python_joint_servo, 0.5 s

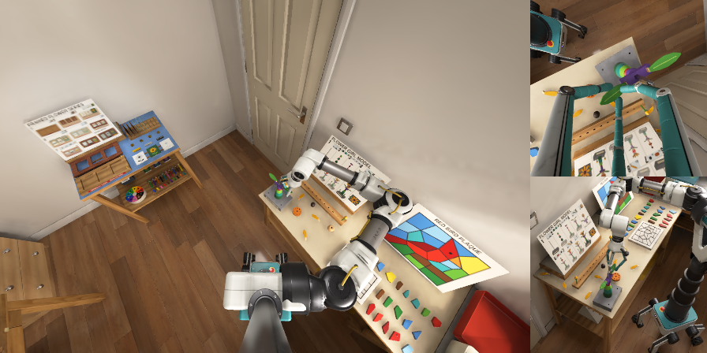R joints 87 50 -87 109 -96 80 -106, 497 -120 233, 16 13 -98, 96 -25 12, 19, tips 0 -19 199, 9 5 196, -15 9 198. Torso joints 419. Base. Camera 52 -7 1157, 49 1 -87, 2 -100 0
arm.servo_j([1.519, 0.873, -1.525, 1.906, -1.683, 1.388, -1.856])
arm.gripper.move(0.019)
arm.move_thumb(0.000, -0.019, 0.199)
arm.move_index(0.009, 0.005, 0.196)
arm.move_middle(-0.015, 0.009, 0.198)
torso.move(0.419)
base.move(0.000, 0.000, 0.000)

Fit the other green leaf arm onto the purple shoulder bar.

arm.servo_j([1.515, 0.874, -1.526, 1.906, -1.686, 1.386, -1.856])
arm.gripper.move(0.004)
arm.move_thumb(0.000, -0.013, 0.197)
arm.move_middle(-0.010, 0.001, 0.196)
